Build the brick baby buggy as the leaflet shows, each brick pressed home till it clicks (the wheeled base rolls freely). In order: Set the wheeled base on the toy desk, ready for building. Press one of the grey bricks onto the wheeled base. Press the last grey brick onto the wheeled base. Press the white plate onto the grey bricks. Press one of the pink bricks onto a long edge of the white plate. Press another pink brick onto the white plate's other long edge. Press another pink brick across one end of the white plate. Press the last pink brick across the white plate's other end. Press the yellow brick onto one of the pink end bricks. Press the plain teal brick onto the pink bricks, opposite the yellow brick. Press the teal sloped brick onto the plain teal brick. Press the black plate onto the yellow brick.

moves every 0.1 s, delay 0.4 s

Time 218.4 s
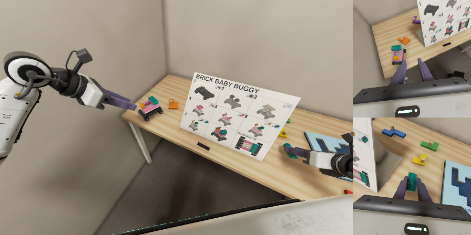C548 R629620314509576565599500486031e628546200 L455581342546577545570500428040e388572261 E491548

R490449505500498500500e502493502
R489448506501498500500e504495506
R487449507501497500500e506498510
R485450508500497500500e509498516 Le500498499
R483450509500497500500e511496523 Le500499500
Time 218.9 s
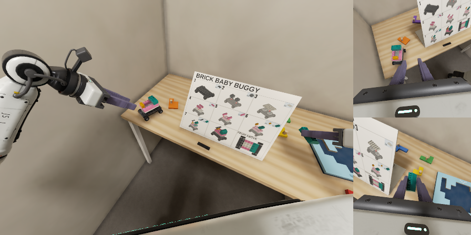C548 R626590316508576565599499489031e628536197 L455580342546577545570500428040e388571261 E491548

R481452510500497500500e512496528 Le500501500
R479453511501497500500e513495534 Le500501500
R477453511501497500500e512495540
R475455512500496500500
R473456514500496501500
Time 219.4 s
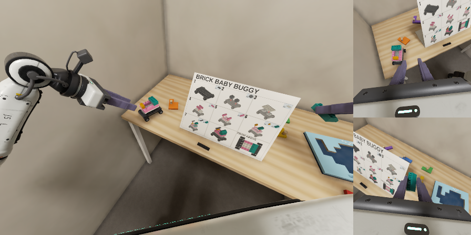C548 R617563319504576565600499494031e631535205 L455581342546577545570500428040e388572261 E491548

R470458515500496500500
R468460515500496500500
R465463517501496500500
R463465518501495500500
R461467518500495500500e475485566
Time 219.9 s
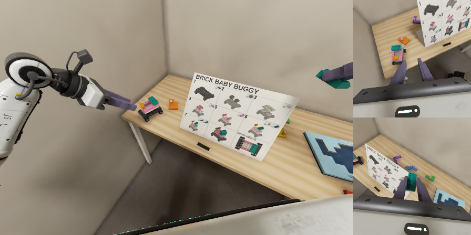C548 R603538326499576565600500501031e638532229 L455581342546577545570500428040e388572261 E491548

R459470519500495500500e475476548
R457472519501495500500e477471533
R455476520501494500500e477469525
R454480521501494500500e478469518
R453484522501494500500e479470513
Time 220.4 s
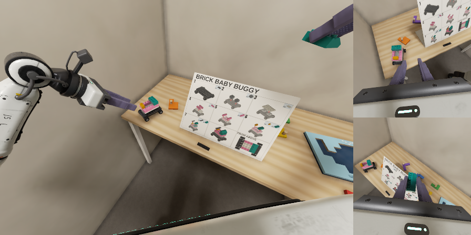C548 R583518335493576565599500510031e630528270 L455581342546577545570500428040e388572261 E491548

R453487522501493500500e478472511
R452491522501493501500e475478515
R451496522501493501500e472485519
R450500523501493501500
R450504523501494501500
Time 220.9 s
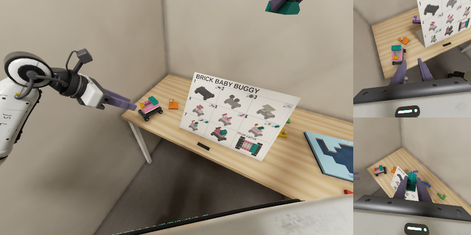C548 R558507347487576564598499521031e617511284 L455581342546577545570500428040e388572261 E491548

R451508522501494501500
R452512521501493500500
R454515521500494500500
R455519521500494501500
R456523520501494501500
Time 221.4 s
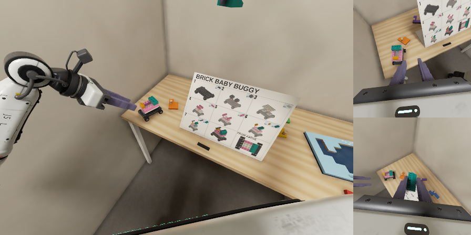C548 R531506359479576562595500533031e601502294 L455581342546577545570500428040e388572261 E491548

R458527519501494500500
R459529518501495500500
R461533517501495501500
R464536516500495501500
R467538515500495500500
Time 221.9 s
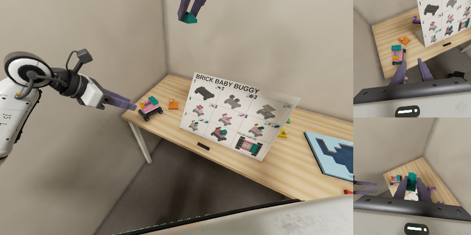C548 R505516370472576559590500543031e584504304 L455581342546577545570500428040e388572261 E491548

R469540514500495500500
R472543513501496501500
R474545512501496501500
R476546510500496500500
R479547509500497500500
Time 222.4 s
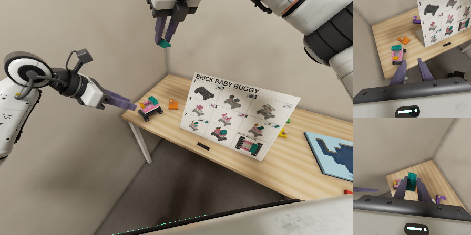C548 R485536379467576556586500552031e571512310 L455581342546577545570500428040e388572261 E491548

R482549508501497500500
R484550507501497501500
R487550506500497501500
R489550505500498500500
R492549503500498500500
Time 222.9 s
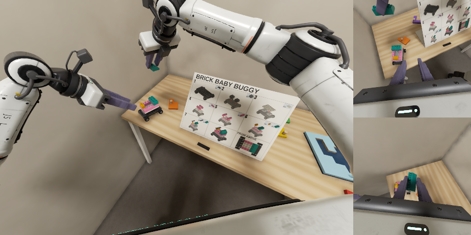C548 R472562385463576554582500558031e562525314 L455581342546577545570500428040e388572261 E491548

R494546502
R497539502500499500500
R498531500500499500500
R499524500
R500517500
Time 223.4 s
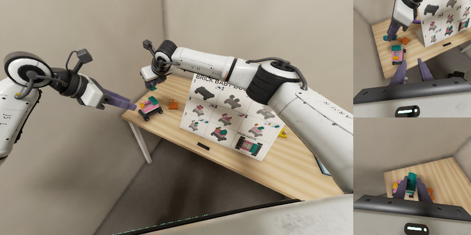C548 R465589388460575552579500561031e557539314 L455581342546577545570500428040e388572261 E491548

R500508500
hold
R500500500
hold
R500501500
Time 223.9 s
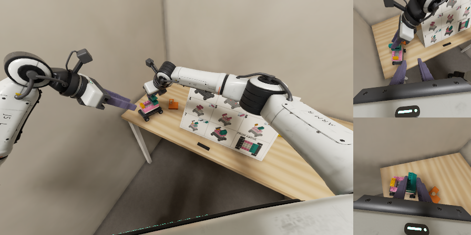C548 R464604388459575551578500562031e555547313 L455581342546577545570500428040e388572261 E491548

R500505500
R500508500
R500506500
hold
hold
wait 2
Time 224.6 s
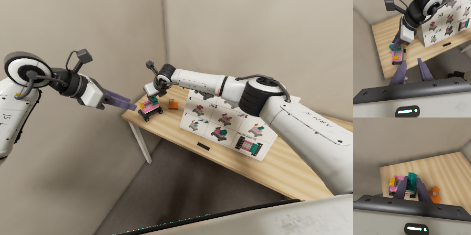C548 R464606388459575551578500562031e555549313 L455581342546577545570500428040e388572261 E491548

R500501500
R500502500501500499500
R500503500
R500504500
R502508500499500500500
R502514499497500500500
R503520499496500499500
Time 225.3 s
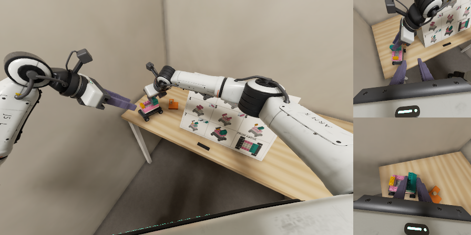C548 R464607388460575552578499562031e555549313 L455581342546577545570500428040e388572261 E491548

R504526499496500498500
R504528498495501497500
R505528498
R505527498
R505526498
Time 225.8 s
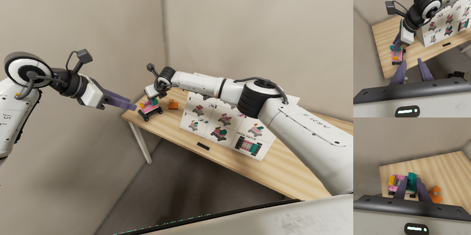C548 R464608389459575551578500562031e554550314 L455581342546577545570500428040e388572262 E491548

R503519498497500498500
R502512499498500498500
R502509499
R502506499499500499500
hold
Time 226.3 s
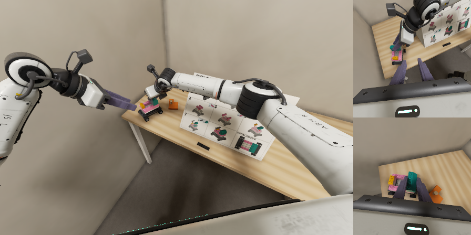C548 R464609389459576551578500562031e554551314 L454581342546577545570500428040e388572262 E491548

hold
hold
R500503500 L500513500
R500501500500500500510 L500527500
R500500500500500500509 L499538501
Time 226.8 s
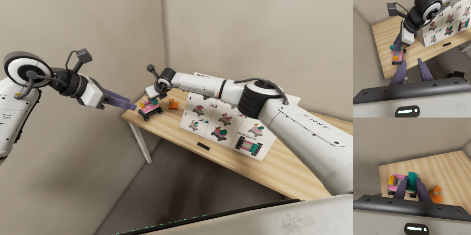C548 R465609389459575551578500562031e555550313 L455581342546577545570500428040e388572261 E491548

R500498500 L499542500
R500489500 L499537499
R501478499 L500528500
R510475491500498500500 L500515500
R521478481500496500500
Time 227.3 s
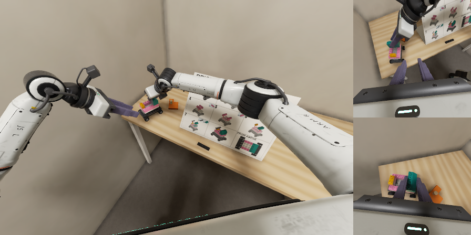C548 R465609388459576551578500562034e555550313 L454593342546577545569500428040e388576257 E491548

R531488472500495500500 L500500500
R536499467500494500488
R538506465499494500500
R539509464499495499500
R539510464499495499500
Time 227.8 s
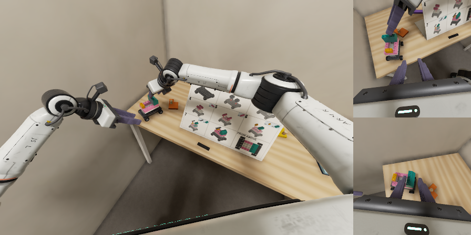C548 R471598383457575550576500565041e563546314 L454603342546577545569500428040e388580252 E491548

R539511464499495500500e545499480
R538511464499495500500
R538512464499495499500
R538513464499495499500
R538513464499495500500
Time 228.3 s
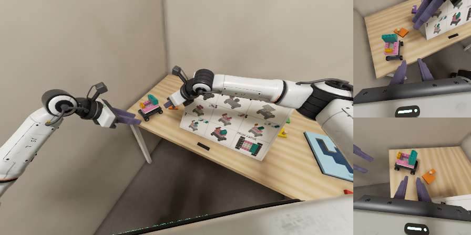C548 R492601364453575546569499572029e591547307 L454603342546577545569500428040e388580252 E491548

R538513464499495500500
R538513465499495500500
R537515465499495499500
R536516465499495499500
R533517468499495500500
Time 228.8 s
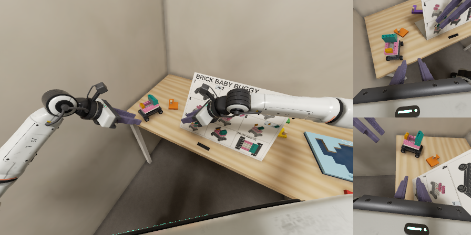C548 R513607344449576541563500578029e615547291 L454603342546577545569500428040e388580252 E491548

R529518473500495500500
R519517482500496500500
R509515490499497499500 L500500500
R503510496
hold
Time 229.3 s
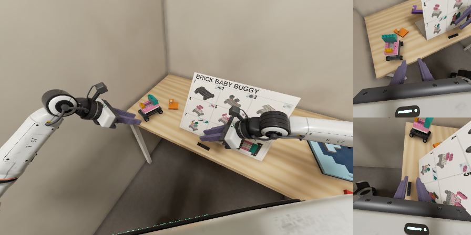C548 R532616326446576536555500583029e631544269 L454603342546577545569500428040e388580252 E491548

hold
R500500500
R499502501
R496512503
R492522506500501501500
R492523507e491510517
